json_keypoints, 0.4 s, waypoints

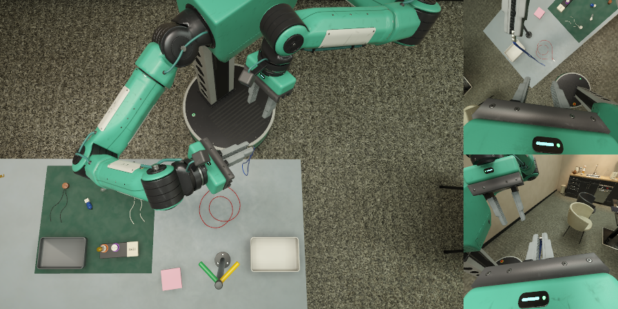R 443 -304 615, 15 92 -36, 98 -8 20, 7. L 377 -206 603, 20 -33 -92, -98 -1 -21, 45. Camera 544 -432 1325, -15 13 -98, 62 78 1
{"right": {"points": [424.9, -414.4, 658.8, 429.6, -302.9, 612.8, 455.8, -305.1, 618.1]}, "left": {"points": [353.1, -166.9, 713.4, 345.5, -206.7, 595.9, 409.0, -206.0, 609.4]}}

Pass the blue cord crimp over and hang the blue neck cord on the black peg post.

{"right": {"points": [430.1, -433.3, 732.4, 457.7, -329.5, 677.9, 476.8, -334.6, 681.4]}, "left": {"points": [268.4, -140.5, 727.2, 260.8, -178.8, 609.2, 324.1, -179.6, 623.2]}}
